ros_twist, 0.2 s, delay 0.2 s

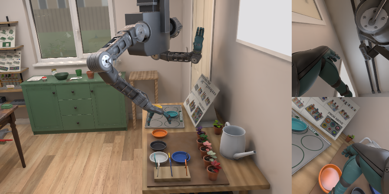R 187 -237 1000, 7 5 -100, 77 64 8, 96, tips 15 -18 119, 21 112 120, 4 113 122, -13 113 118. L 234 227 1481, 34 -84 42, -1 -45 -89, 96, tips 15 12 123, 21 -106 124, 4 -106 125, -13 -107 122. Base. Camera 893 -1374 1688, -54 77 -36, 83 56 -4

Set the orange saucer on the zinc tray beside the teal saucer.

right_twist: {linear: {x: 0.006, y: -0.005, z: -0.111}, angular: {x: 0.00, y: 0.00, z: 0.00}}
right_gripper: {position: 0.096}
right_thumb: {thumb_x: 0.000, thumb_y: 0.000, thumb_z: 0.000}
right_index: {index_x: 0.000, index_y: 0.000, index_z: 0.000}
right_middle: {middle_x: 0.000, middle_y: 0.000, middle_z: 0.000}
right_ring: {ring_x: 0.000, ring_y: 0.000, ring_z: 0.000}
left_twist: {linear: {x: 0.000, y: 0.000, z: 0.000}, angular: {x: 0.00, y: 0.00, z: 0.00}}
left_gripper: {position: 0.096}
left_thumb: {thumb_x: 0.000, thumb_y: 0.000, thumb_z: 0.000}
left_index: {index_x: 0.000, index_y: 0.000, index_z: 0.000}
left_middle: {middle_x: 0.000, middle_y: 0.000, middle_z: 0.000}
left_ring: {ring_x: 0.000, ring_y: 0.000, ring_z: 0.000}
cmd_vel: {linear: {x: 0.000, y: 0.000}, angular: {z: 0.00}}
